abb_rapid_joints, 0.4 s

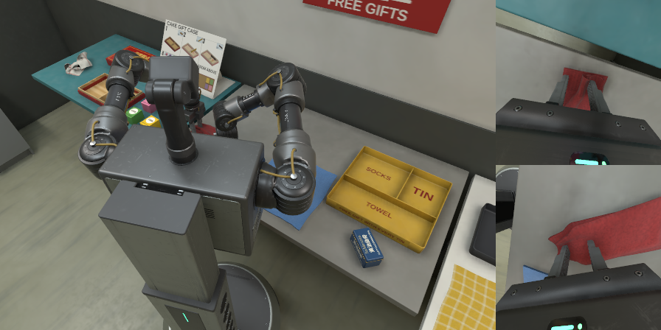R joints 100 -8 -117 109 -61 0 97, 383 13 16, 1 0 -100, 95 30 1, 35. L joints 100 21 -127 79 -58 15 -138, 600 243 17, 1 0 -100, 95 -30 1, 37. Torso joints 680. Base. Camera -411 -292 979, 64 19 -74, 24 -97 -4
T_ROB_R: MoveAbsJ [99.6,-7.6,-116.6,109.5,-61.1,-0.4,97.5], vmax, fine, tool0;
T_ROB_R: g_MoveTo 34.8;
T_ROB_L: MoveAbsJ [99.7,21.0,-127.2,79.2,-58.0,14.7,-137.8], vmax, fine, tool0;
T_ROB_L: g_MoveTo 36.8;
Set_torso [680.4];
Set_base [0.0,0.0,0.0];

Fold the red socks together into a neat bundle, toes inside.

T_ROB_R: MoveAbsJ [99.3,-7.6,-116.5,110.5,-61.2,-0.9,98.3], vmax, fine, tool0;
T_ROB_R: g_MoveTo 35.7;
T_ROB_L: MoveAbsJ [99.6,21.6,-127.2,80.2,-58.0,14.4,-137.6], vmax, fine, tool0;
T_ROB_L: g_MoveTo 36.5;
Set_torso [679.4];
Set_base [0.1,0.0,0.0];
